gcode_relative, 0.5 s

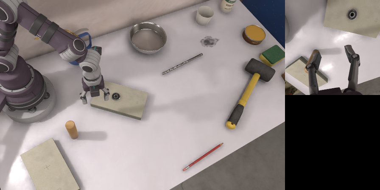R 233 20 134, 1 1 -100, 87 50 1, 51. Camera 388 -276 790, -4 47 -88, 95 28 11

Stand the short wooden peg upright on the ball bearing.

G91 G1 X-32.3 Y-62.8 Z11.8 A-0.2 B0.1 C17.9 S51.1
